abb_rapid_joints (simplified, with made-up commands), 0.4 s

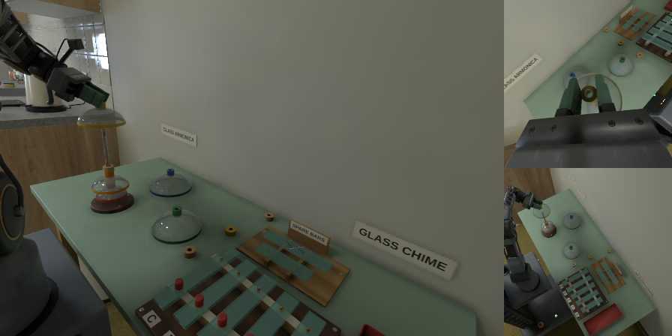R joints -67 20 92 -56 92 -62, 366 329 328, 67 -55 -50, -63 -77 -1, 26. Torso joints 449. Camera 84 -444 439, 73 58 -36, 64 -76 8
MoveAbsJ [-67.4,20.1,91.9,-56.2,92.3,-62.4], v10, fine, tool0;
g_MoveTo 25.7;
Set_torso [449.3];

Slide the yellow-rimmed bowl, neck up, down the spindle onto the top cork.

MoveAbsJ [-67.4,21.6,94.5,-56.1,90.0,-58.9], v80, fine, tool0;
g_MoveTo 0.0;
